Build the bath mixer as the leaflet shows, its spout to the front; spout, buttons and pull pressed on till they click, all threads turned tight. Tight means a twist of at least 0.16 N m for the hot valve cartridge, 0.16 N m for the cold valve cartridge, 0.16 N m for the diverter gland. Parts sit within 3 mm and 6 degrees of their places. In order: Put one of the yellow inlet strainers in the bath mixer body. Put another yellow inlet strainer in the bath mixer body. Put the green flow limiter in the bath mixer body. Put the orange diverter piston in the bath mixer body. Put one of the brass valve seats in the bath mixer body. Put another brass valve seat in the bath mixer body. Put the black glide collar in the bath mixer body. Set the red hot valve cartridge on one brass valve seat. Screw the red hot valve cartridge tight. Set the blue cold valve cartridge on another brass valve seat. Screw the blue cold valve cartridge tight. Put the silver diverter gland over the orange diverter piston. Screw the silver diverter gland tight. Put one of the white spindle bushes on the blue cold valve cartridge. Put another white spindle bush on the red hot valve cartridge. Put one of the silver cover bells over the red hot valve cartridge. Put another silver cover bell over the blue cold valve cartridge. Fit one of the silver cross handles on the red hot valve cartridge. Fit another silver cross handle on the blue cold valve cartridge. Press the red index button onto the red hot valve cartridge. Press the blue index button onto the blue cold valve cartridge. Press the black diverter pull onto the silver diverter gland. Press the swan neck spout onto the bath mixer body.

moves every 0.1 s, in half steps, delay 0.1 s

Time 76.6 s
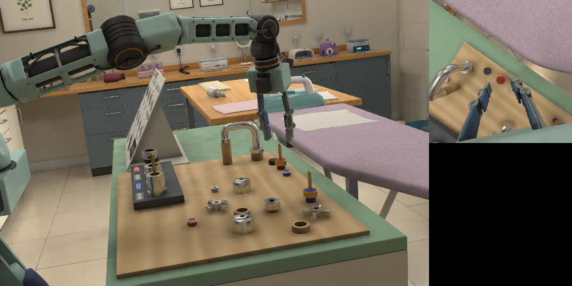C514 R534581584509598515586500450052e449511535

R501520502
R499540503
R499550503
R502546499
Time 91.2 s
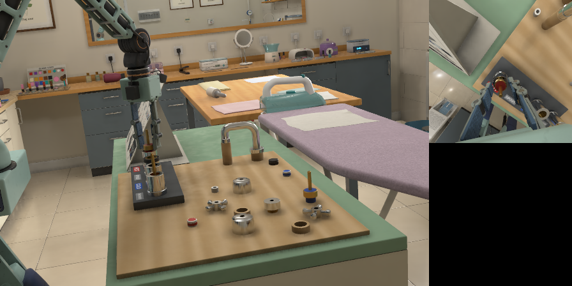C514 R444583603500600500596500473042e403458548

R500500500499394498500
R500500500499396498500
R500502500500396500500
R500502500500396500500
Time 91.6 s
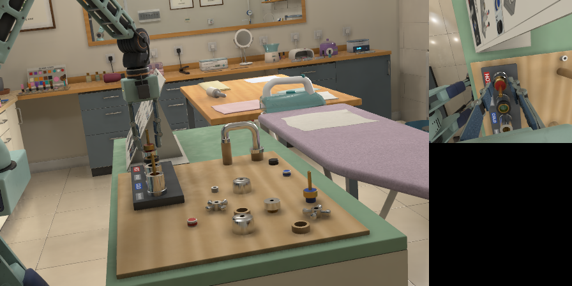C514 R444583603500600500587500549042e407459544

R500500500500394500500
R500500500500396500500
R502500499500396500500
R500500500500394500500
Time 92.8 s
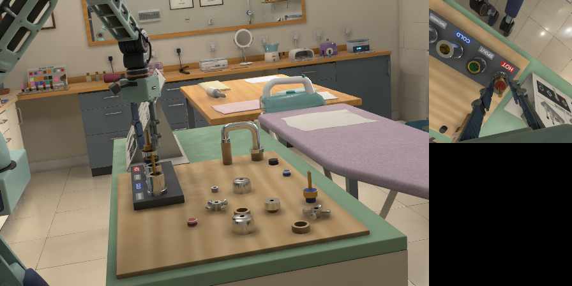C514 R444583603500600500414500550042e422467531

R500500500500500500479
hold
hold
hold
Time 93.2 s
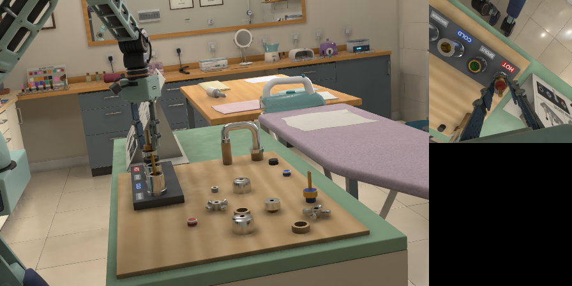C514 R444583603500600500413500550031e422467531

hold
hold
hold
hold
R500500500500544500500
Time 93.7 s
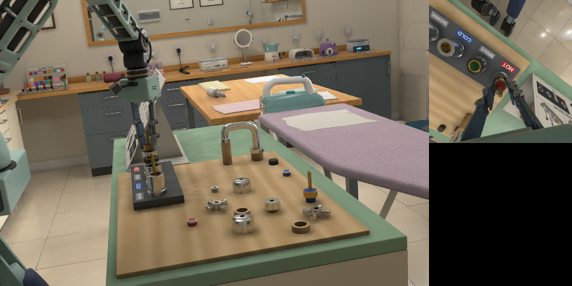C514 R444583603500600500413500550031e422467531

R500500500501588502500
R500500500500604500500
R500500500502606499500
R500500500502606499500
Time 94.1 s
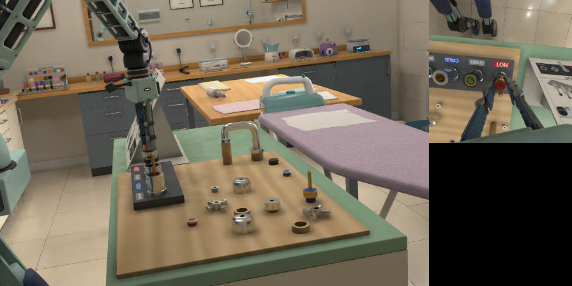C514 R444583603500600500467500594031e416463536

R500500500500604500500
R500500500501604502500
R500500500502604499500
R500500500502604499500
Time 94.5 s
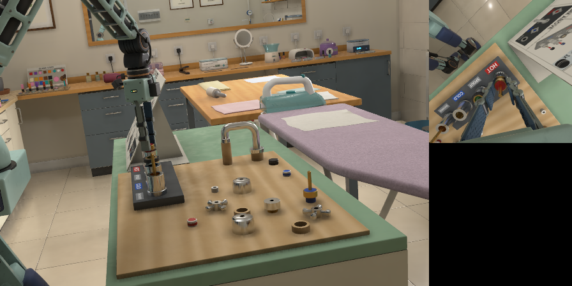C514 R444583603500600500544500590031e411461541

R500500500500604500500
R501500502500606500500
R501500502502606499500
R501500502502606499500
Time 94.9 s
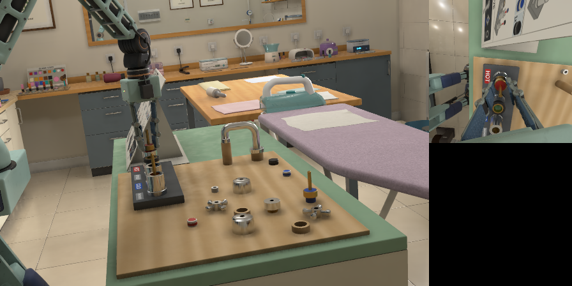C514 R444583603500600500595500532031e406459545

R501500502500604500500
R501500502500602500500
R501500502500604500500
R501500502500606500500
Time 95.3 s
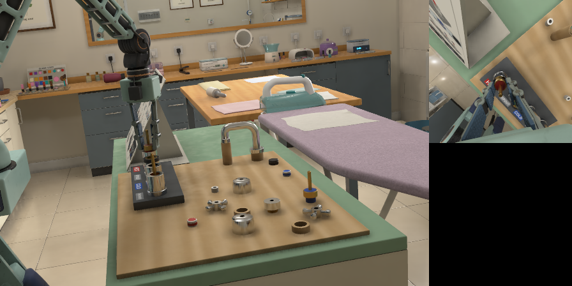C514 R444583603499600500590500457031e402458550

R501500502502606499500
R501500502502604499500
R501500502502606499500
R501500502500604500500
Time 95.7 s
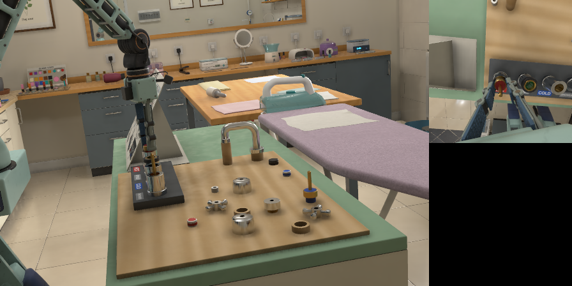C514 R444584603500600500532500405031e398457553

R501500502500602500500
R501500502502606499500
R501500502502606499500
R501500502502604499500
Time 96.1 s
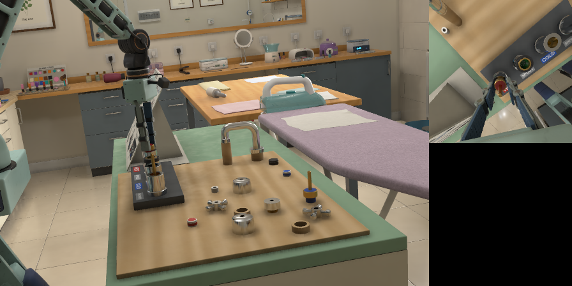C514 R444584603500600500456499410031e394458557

R501500502502604499500
R501500502502604499500
R501500502502604499500
R500500500502606499500
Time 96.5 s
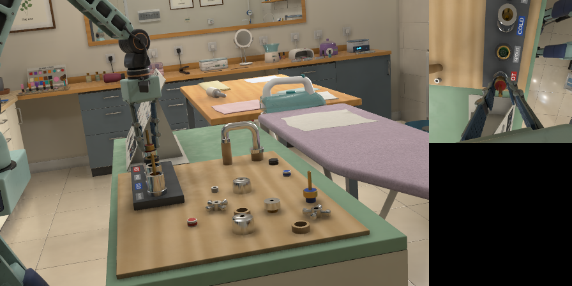C514 R444584603499600500406499467031e391458561

R500500500502604499500
R500500500502604499500
R501498502499604498500
R501500502500606500500
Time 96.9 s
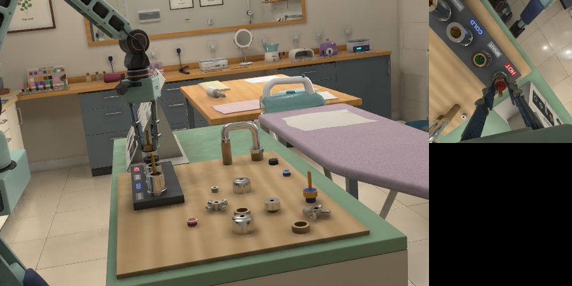C514 R444584603500600500410500544031e387459565

R500500500500598500500e474508528
R500498500500560500500
R500498500500522500500
hold
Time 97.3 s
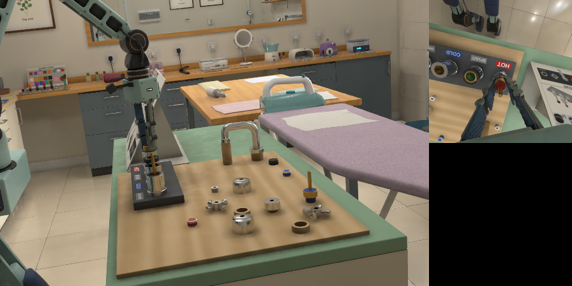C514 R444584603500600500440500580031e383460569

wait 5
R501496502
hold
hold
R500496500500500500511
hold
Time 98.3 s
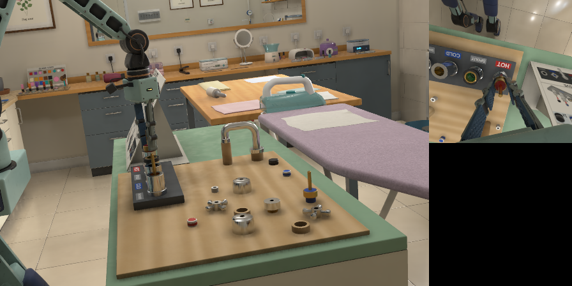C514 R444584603500600500440500580032e384460569

hold
hold
R500502500500476500500
R500502500499434498500
